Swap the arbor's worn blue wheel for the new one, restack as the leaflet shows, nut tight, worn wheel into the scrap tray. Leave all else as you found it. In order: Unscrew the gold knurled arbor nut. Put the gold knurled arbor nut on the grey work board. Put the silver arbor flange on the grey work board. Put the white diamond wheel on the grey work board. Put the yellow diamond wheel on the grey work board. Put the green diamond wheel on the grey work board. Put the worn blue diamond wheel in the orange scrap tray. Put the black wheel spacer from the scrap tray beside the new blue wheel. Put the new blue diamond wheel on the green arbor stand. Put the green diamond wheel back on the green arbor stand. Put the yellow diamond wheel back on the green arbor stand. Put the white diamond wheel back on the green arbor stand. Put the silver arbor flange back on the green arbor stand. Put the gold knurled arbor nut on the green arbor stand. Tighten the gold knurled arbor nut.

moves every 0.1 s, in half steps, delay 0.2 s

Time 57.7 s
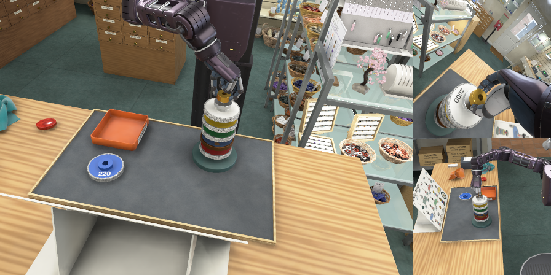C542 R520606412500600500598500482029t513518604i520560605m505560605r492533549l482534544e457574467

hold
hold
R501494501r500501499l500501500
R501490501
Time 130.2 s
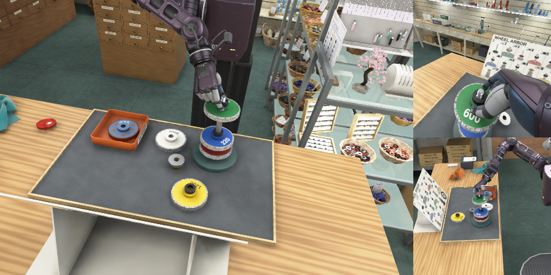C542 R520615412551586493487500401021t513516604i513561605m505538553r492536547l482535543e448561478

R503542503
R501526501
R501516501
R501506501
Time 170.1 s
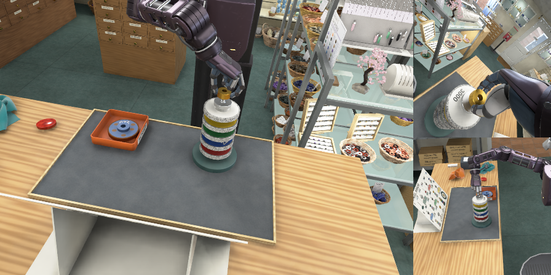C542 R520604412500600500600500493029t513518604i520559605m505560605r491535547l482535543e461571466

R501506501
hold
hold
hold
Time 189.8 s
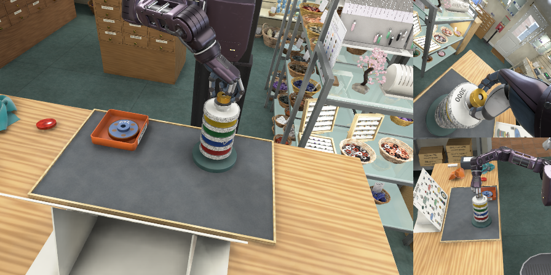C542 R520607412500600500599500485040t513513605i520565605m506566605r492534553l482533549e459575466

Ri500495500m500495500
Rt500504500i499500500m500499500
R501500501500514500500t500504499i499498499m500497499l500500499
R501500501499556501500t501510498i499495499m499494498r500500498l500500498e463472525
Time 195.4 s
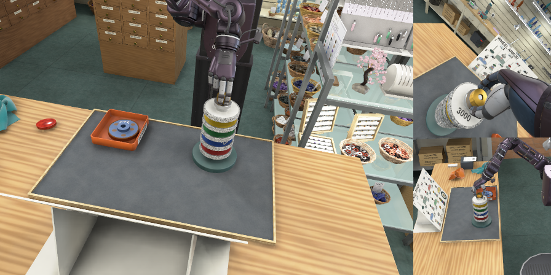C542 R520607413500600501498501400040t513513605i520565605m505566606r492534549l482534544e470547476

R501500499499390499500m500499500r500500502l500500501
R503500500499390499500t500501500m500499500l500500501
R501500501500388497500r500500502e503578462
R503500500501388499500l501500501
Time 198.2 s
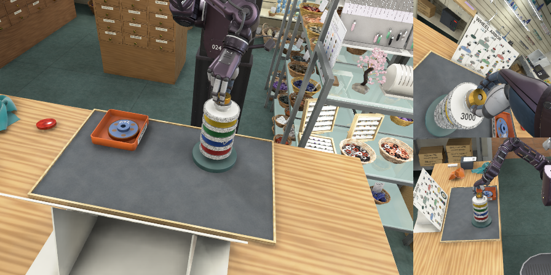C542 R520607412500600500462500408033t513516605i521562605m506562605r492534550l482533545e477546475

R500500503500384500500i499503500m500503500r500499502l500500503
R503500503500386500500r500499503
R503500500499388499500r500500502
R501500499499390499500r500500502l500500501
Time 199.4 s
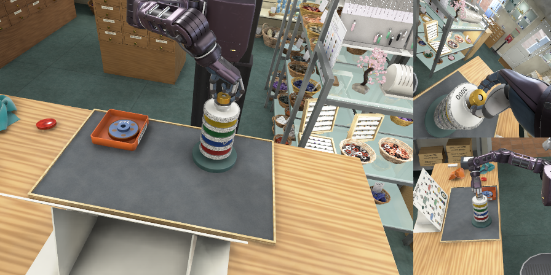C542 R520607413500600500600500496033t513517605i520562605m506562605r492533555l483533550e461576465

R501500501500508500500t500506499i500497500m500497499l500500499
R501500501500546500500t501512498i499495499m500495498r500500498l500500498
R501500501499588501500t501516496i499493498m499492497e453454537
R501498504499608501500t502515497i499493498r500500497l500500498
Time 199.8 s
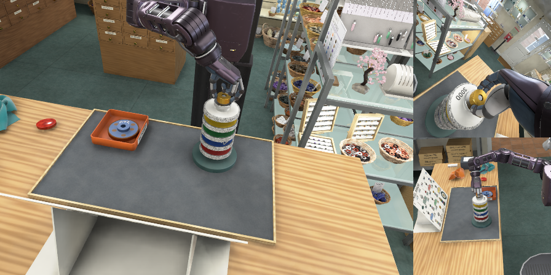C542 R520607413500600500599500490031t513518604i520561606m506561606r492533555l483533550e460575465

R503498503500610500500t502515497i499491498m500492498l500500498
R504498502499608499500i499490498m500491498r500500498e526406538
R504498502499610499500r500500498l501500498
R503498503500612500500t503515496r500500498
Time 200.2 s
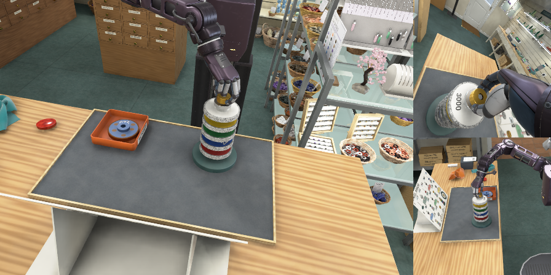C542 R520607413500600501565501424029t512519604i520561605m505560605r492533552l482533547e454563473

R503498503500616500500e589444506
R501498501499616501500r499500498l500500498e590472489
R501498501500614503500
R504498502500580503500
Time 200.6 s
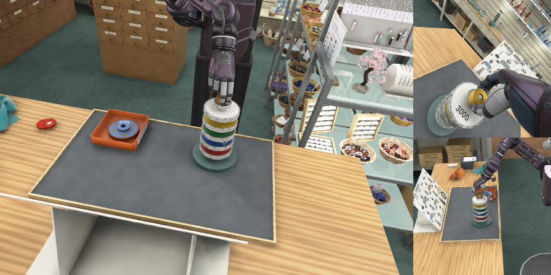C542 R520607413501600501491501400028t512519604i520560605m505560605r492533550l483533545e468547477

R504498502499536501500t502513497i499492498m500494498r500501499l500501499
R501498501499508501500t501506499i499497499m500498499
R501498501499498501500t501499500i500501500m500501500r500500501l500500501
R501498501500462500500t500498500i500503500m500503500
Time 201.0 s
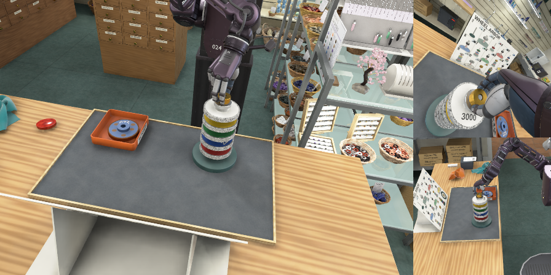C542 R520607413501600500447500415029t512519604i520560605m505559605r492533548l482534544e481546475

R501498501500418500500t501496500i500505500m500505500
R500500503500392500500t500494500i500506500m500506500r500500502l500500501e403526509
R500500503500386500500t500496500i500504500r500500503l501499502
R503500503500386500500m500502500l501499502
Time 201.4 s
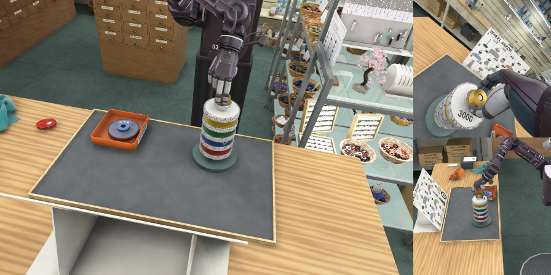C542 R520607413500600500482500402036t513515604i520564605m505564605r492533549l482533545e473547476

R503500500500388500500l501499502
R503500500500388500500r500500502
R501500499500390497500l500500502
R503500500501390499500
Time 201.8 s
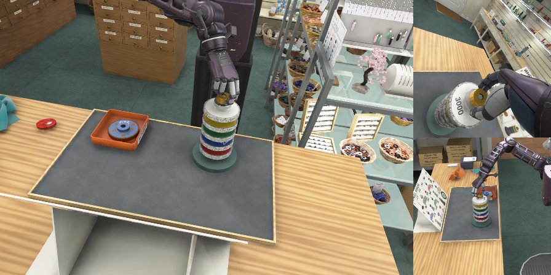C542 R520607413499600500559501420042t512512604i520567605m505567605r492533552l483532547e456559474

R504500502501386499500t500501500i499499500m500498500r500501502l500501502e542562457
R506500503500412497500t500505500i499495500m500495500
R506500503499456499500i500495500m500495500e528504486
Rt500505500i500495500m500495500
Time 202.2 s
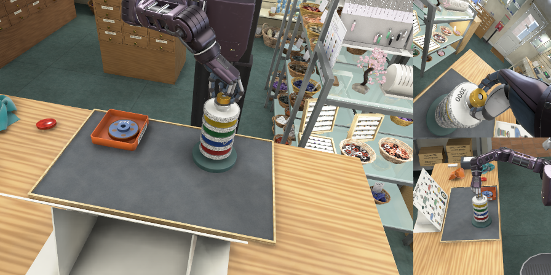C542 R520607412500600500599500485041t512512604i520566605m505566605r492533555l482533549e457575467

Rt500504500i500495500m500495500
Rt500504500i500495500m500499500
Rt500501500i500499500m500498499
Rt501507498i500498499m500496498r500500499l500500499
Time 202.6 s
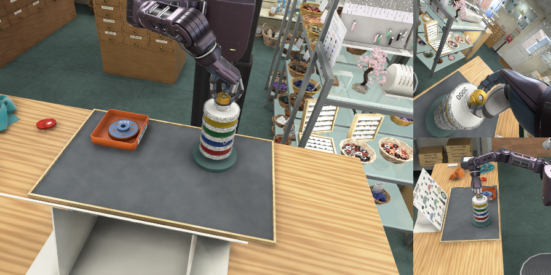C542 R520607413500600500600500496032t512517605i520561606m505561606r492534555l482533550e461575465

R501500501500528500500t501511498i499496499m500494498r500500497l500500498
R501500501501574501500i499495499e457464533
R500498503500604500500i499494499m500494499l501500498
R501498504500610500500t502510498i499493499r500500498l501500498
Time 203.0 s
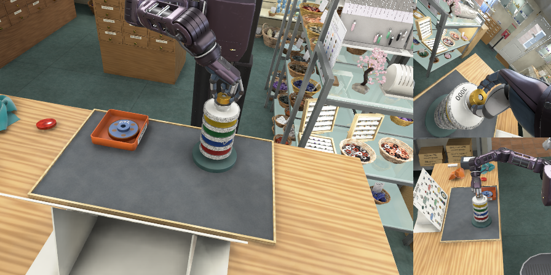C542 R520607412500600500598500481029t512518604i520561605m505560605r492534553l482533549e459575466

R504498504500610500500t502512497i499492498m500493498r500500498e516404542
R506498503500610500500t503513497i499491498m500492498r500500498l500500498
R503498503499612501500t503514497r500500498l500500498e576402531
R503498503499614501500t504514497r500500498e587432516
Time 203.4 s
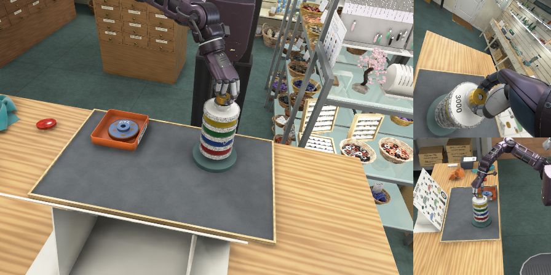C542 R520607413500600501548501412029t511519604i520560605m505560605r492534551l483533546e458554476

R503498503499616501500r500500498l500500498e582472493
R501498501499616501500
R504498502499596501500e590488489
R504498502498554504500
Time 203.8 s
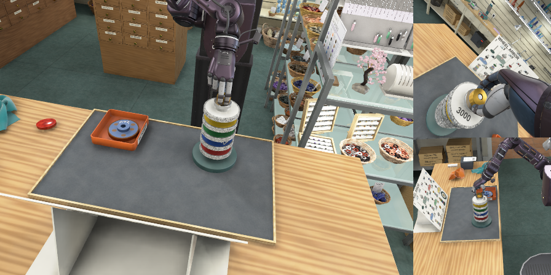C542 R520607413501600501478501402028t512519604i521560605m505560605r492533549l482533544e471546477

R503498503500518503500t502508498i499495499m500496499l500501500
R501498501t501501500i500499500m500499500l500500501
R501498501500480500500t500498500i500502500m500502500l500500501
R504500502500436500500t500496500i500504500m500504500l500499500e432514499
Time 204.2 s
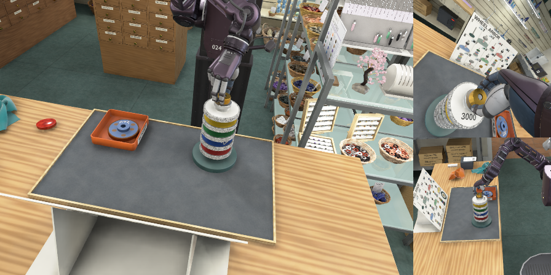C542 R520607413500600500447500415030t512518604i520560605m505559606r492533548l482534544e483544476

R503500503500400500500t500494500i500506500m500507500r500500501l500500501
R500500503500386500500i500505500m500506499r500500503l500500503
R499498501500386500500t501497500i500502500m500504499r500499503l500500503
R501498501500388500500t501500500m500501500r499501504l501499502
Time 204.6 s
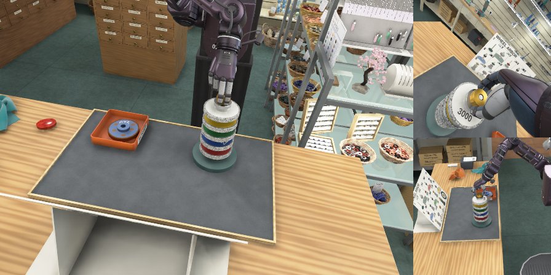C542 R520607413500600501505501400041t512513605i521566605m505566606r492533550l482533545e466550476

R503500500499390499500m500499500l501499502
R503500500500390497500r500501503l500500501
R501500499501388499500i499500500l500500501
R501502499501386499500r500500502l500500501e530562462
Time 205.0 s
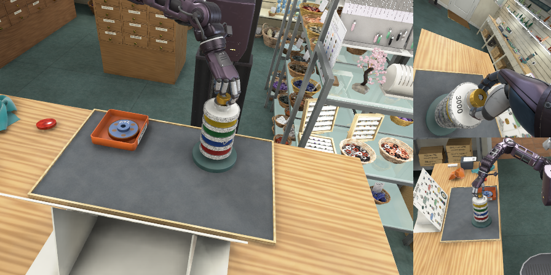C542 R520607413499600500568500427042t513512604i521566605m505567605r491534553l482532548e455561474

R504502502500398500500t500505500i500495500m500495500l500500502
R506498503499440499500i500495500
R504498504500478500500t500505500i500495500m500495500
Rt500504500i500495500m500495500
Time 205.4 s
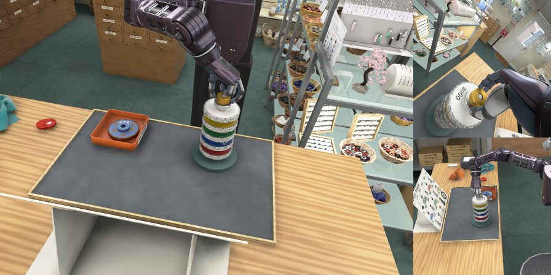C542 R520607412500600500600500494035t513516605i520563605m505563605r492534555l482532550e460576465

Rt500504500i500495500m500495500
Rt500501500i500499500m500499500
Rt500506499i499497499m500497499r500500499l501501499
R501500501500514500500t501513497i499495499m500494498r500500497l501500498
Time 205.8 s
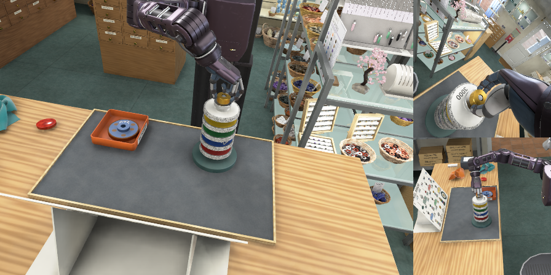C542 R520607413500600500600500496031t513517605i520560606m505561606r492534555l482532550e461576465

R501500501500554500500t502520495i499490498m500490497
R501500501499594501500t502520494m500490496l500500498e453450540
R501500501499610501500t501521494i498488497m500488496r500500498l501500498
R503500503500610500500i498488497r500500498e496410544
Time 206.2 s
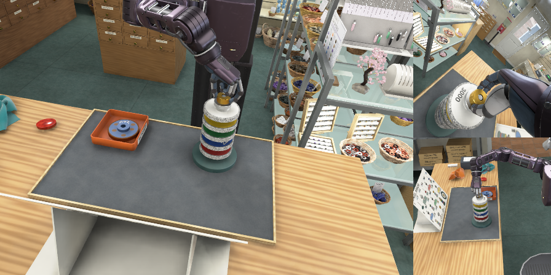C542 R520607413500600500596501471029t513519604i520560605m505561605r492534553l482532548e458575466

R501498501499608499500r500500498l501500498
R501500501500608500500t502520494r500500498l500500498
R501500501500612500500e581418521
R501500501499616501500r500500498l500500498
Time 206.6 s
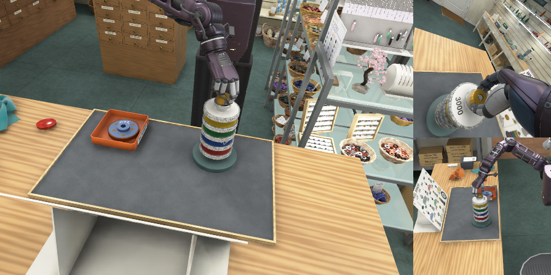C542 R520607413500600500547500412028t513519604i520560605m506561605r492534551l483533546e456558475

R501498501499616501500
R501498501499608501500
R500500503500572503500r500501499l500501499
R500500503501532501500
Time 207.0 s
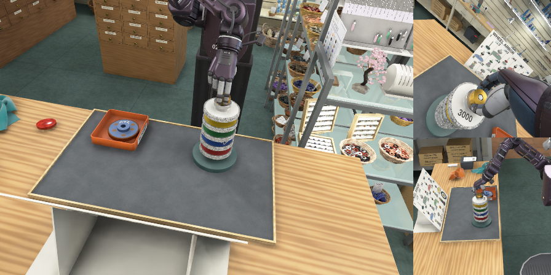C542 R520607413501600500468500405028t513519604i520559605m506560605r492534549l482533544e474544477

R500500503500508500500
hold
Rm499489497r500501499l500501500
hold
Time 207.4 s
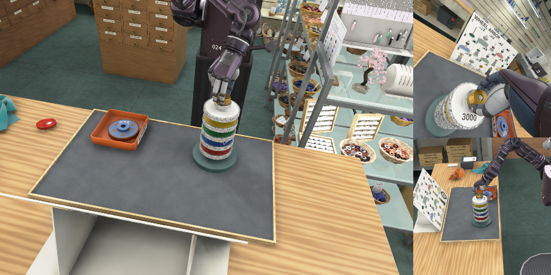C542 R520607412500600500447500415028t513519604i520559605m506560605r492535548l482534543e483544476

Rt501516496i499492498m500492498
Rt500505499i500497499m500497499
R500500503500494500500t500499500i500501500m501501500r500499501l500499500
R500500503500454500500t500497500i500503500m500503500e448512499
R501500501500412500500t500495500i500505500m500505500
R500498503501390499500t499494500i499507500m500506500r500500502l501499502
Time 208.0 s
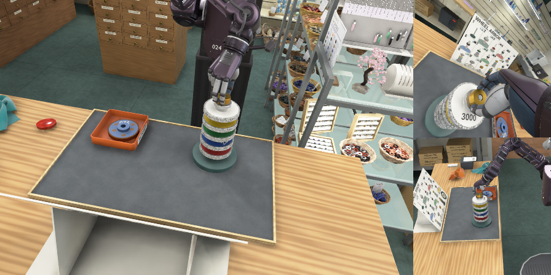C542 R520607413500600500451500413031t514517604i521561605m505561605r492535548l482534543e483544476

R500498503500384500500i499504500m500503500r499501504l501499504
R501500501499384499500t499498500r500499505e412562496
R503500500499388499500r500500503
R504498499499388499500r500500502l500500501
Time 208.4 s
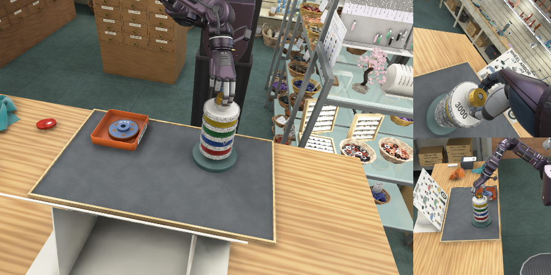C542 R520607413499600501526501404042t513512605i520567605m505567605r492535551l482533546e463551476

R501498499500388497500r500500502l500500501
R501500499501388499500l500500501
R504500502501390499500t500504500i500496500m500496500l500500503e546558456
R506500503499420499500t500505500i500495500m500495500r500500501l500500502
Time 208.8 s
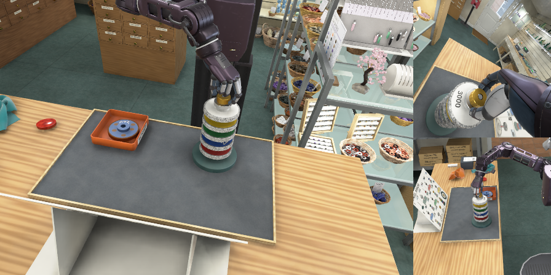C542 R520607413499600500588501452042t513512604i520567605m505567605r492534554l482533548e454568471

R506498503499462499500t500505500i500495500m500495500e525508486
Rt500505500i500495500m500495500
Rt500504500i500495500m500495500
Rt500499500i500495500m500499500
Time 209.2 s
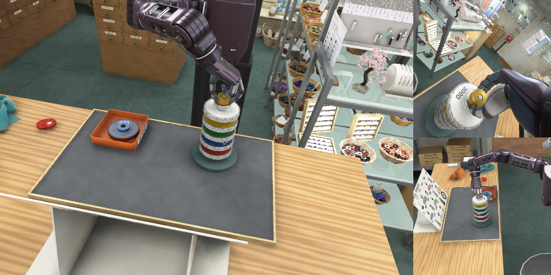C542 R520607413500600500600500496033t513516605i520562605m505562605r492534555l482533550e461576465

Rt500506499i500497499m500496498
R501500501500504500500t501515496i499494498m500493497r500500498l500500498
R500500503500538500500t501516496l501500498e472484517
R501500501500582500500t501516497i499493499m500492498r500500497
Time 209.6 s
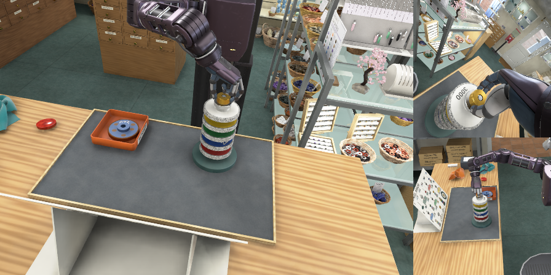C542 R520607413500600500600500496031t513517605i520559605m505560605r492534555l482533550e461576465

R501498501500596500500t501515497i499492499l501501498e461440543
R501498501500588500500t501517496i499491498m499490497r500500498
R501500501500580500500t502519495i499489497m499488496r500500498l500500498
R501500501500578500500t502520494i498489497r500500498l500500498
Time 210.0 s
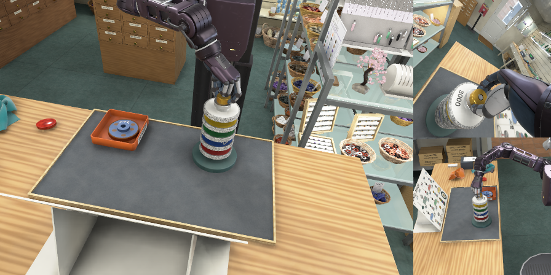C542 R520607413500600500584500446029t513519604i520560606m506561605r492534552l483533547e454569470

R501500501500578500500r500500498e538424527
R501500501499578501500r500500498l500500498
R500498500499578501500
R500500500500476500500t507520495r500501498l500501499
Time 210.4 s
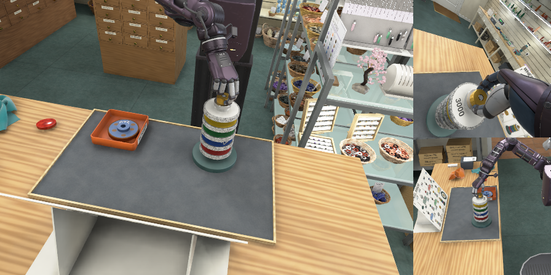C542 R521607413500600500537500407028t509519604i520559605m506561605r492534550l482533545e461551477

Rt509520495m499487496l500501499
hold
hold
Rt500520494m500489496r499501499l500501499
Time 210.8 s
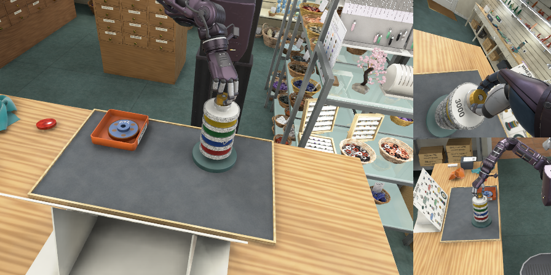C542 R520607413501600500546500411028t515519605i520559605m505560605r492535548l482534543e459553476

Rt500511497i499494499m500494498r500501499l500501500
Rt501501500i500499500m500499500r500499500l500500501
Rt501498500i500502500m500502500r500499501l500499501
Rt501496500i500504500m500504500l500499500
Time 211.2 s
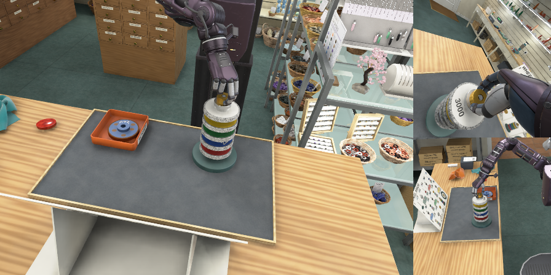C542 R520607413500600500547500412029t515519604i520560605m505560605r492535547l482535543e458554476

Rt500491500i500509500m500509500r500500501l500500501
Rt498492500i500509500r500500503l500500501
Ri500505500m500505500l501499505
Rt498498500m500501500
Rt498500500r500499504l500500503
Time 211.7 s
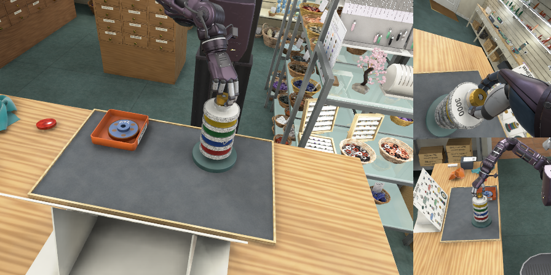C542 R520608413500600500547500412044t515511605i520568605m505568605r492534549l482534544e458554476

Rr500499504l500500501
Rl500500502
Rl500500501
Rl500500501
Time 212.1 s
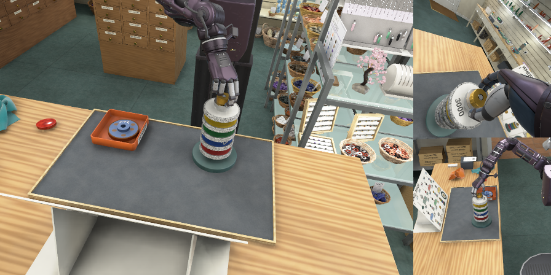C542 R520608413500600500547500412047t513509605i520569605m505569605r492533554l482533548e458554476

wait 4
R504498502
hold
hold
hold
Rt500504500i500498500m500498500
Rt501516498i499492499m500492498r500501499l500500499
Rt500506500i500497500m500497500r500501500l501500500
Rt501519496i499490499m500490498r500500499l501500499
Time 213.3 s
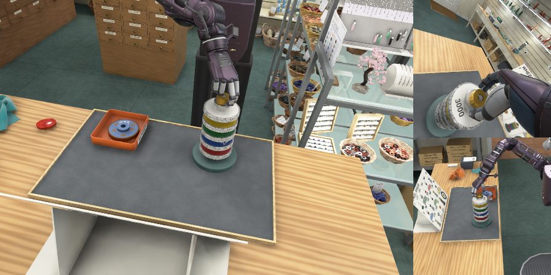C542 R521607413500600500547500412044t513511605i520568605m505568605r492533555l482533550e459554476

Rt502523493i499488498m500489497r500500498l500500498
Rt503533487i498483496m499484495l500500498
Rt503533485i499484495m499484494r500500498l500500498
Rt503535484i498481494m499481493r500500498l501500498
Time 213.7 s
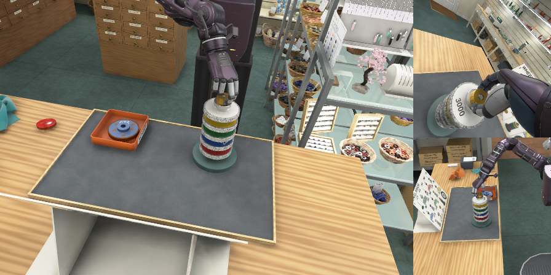C542 R520608413500600500547500412028t513520604i519560605m505561604r492534553l482533548e459554476

R503498497499506501500t504536484r500500498
R503498497499520501500r500500498l500500498
R501498499500530500500t504536483r500500498
R501498499500534500500
R500498497500532500500i499483495r500500498l500501498
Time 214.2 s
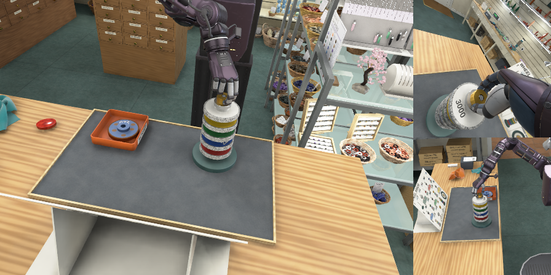C542 R521607413500600500539500408027t511520604i519559605m504560604r492534550l482533545e460552477

R499498499499524501500e522480507
R497498497499518501500t511537483r499501498
R497498497500514500500
R496498498500514500500t513537482i496486495m500480492l500501499
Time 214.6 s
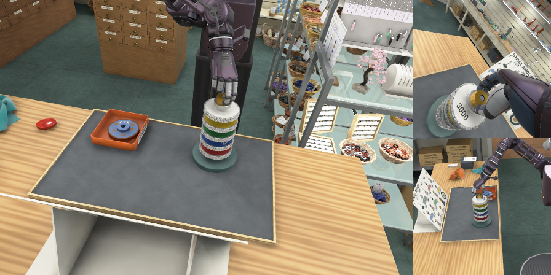C542 R521607413500600500521500402026t507520604i521557605m505561605r492534548l482534543e465548478

R497500500500514500500
R499498499499514501500
R497498500499514501500t515537482i497485495m497480492r500501500
R497498500500514500500
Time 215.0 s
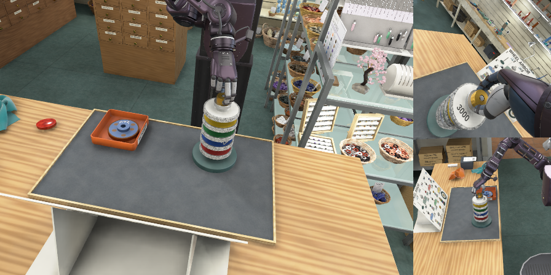C542 R521607413501600500513500401026t506520604i520557605m507561605r491535547l482535543e467547478

R497500500501514501500
R497500500501514501500t515537482r500501500
R496498498500516500500
R499500501500496500500
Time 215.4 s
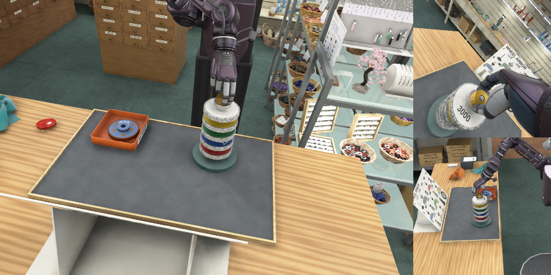C542 R521607413500600500504500400026t509520604i520557605m505561605r491536547l482535542e469545478

hold
R499500501
hold
hold
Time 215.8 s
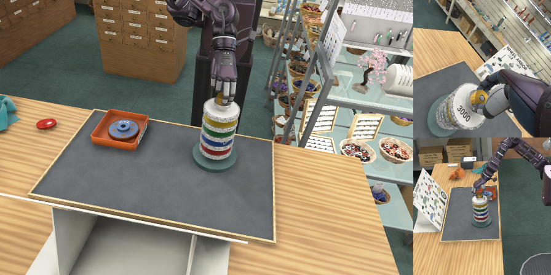C542 R521607413500600500508500400026t511520604i520557605m505561605r492536547l482535542e468546478

Rt508521494i498492498m500489497
Rt499500500i500500501m500499500
Rt500498500i500502500m500502500
Rt500496500i500504500m499504500
Rt502489500i500510500m500509500r500500501l500500501
Rt502490500i499511500m500509500r500499504l500498504
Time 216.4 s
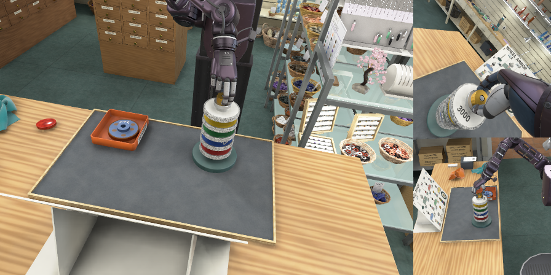C542 R521607413500600500507500400030t510518604i520559606m506563605r492536547l482535542e469546478

Rt502494500i500507500m500503500r500499503l500499503
Rt501500500i500501500m500498500r500498505l501498505
R504488502i500498500r500500503
R503470500l501499503
